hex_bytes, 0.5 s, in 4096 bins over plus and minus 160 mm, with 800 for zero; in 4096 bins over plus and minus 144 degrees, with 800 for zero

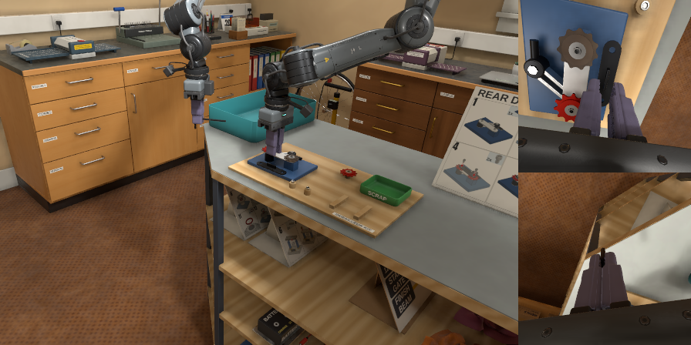R -162 417 1143, 0 100 0, 16 0 99, 4. L 60 464 1050, 0 100 0, -65 0 -76, 14. Base. Camera 1409, 2 46 89, 100 -4 0

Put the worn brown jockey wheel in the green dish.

800800800800800800FFF9AD65D71B7FD7FD8005F7800800800
